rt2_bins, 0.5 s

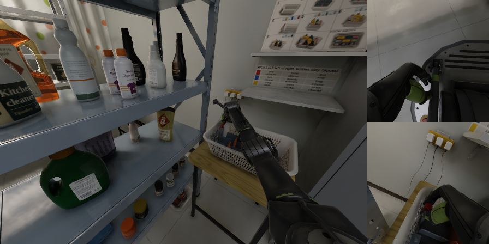R 631 -649 864, 30 6 -95, 38 -92 6, 12, tips 15 33 125, 23 60 125, 6 62 125, -10 43 56, -22 42 51. L 61 180 319, -30 -48 -82, -73 -43 52, 17, tips 15 -30 124, 23 -62 125, 6 -63 125, -10 -41 66, -21 -39 60. Base. Head -29 29. Camera 99 -45 1286, 77 -42 -48, -48 -88 0

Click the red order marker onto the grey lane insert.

0 129 129 128 128 128 128 254 127 128 128 128 128 128 128 128 128 128 128 128 128 128 128 128 128 128 128 128 128 209 128 128 128 128 128 128 128 128 128 128 128 128 128 128 128 128 128 128 128 128
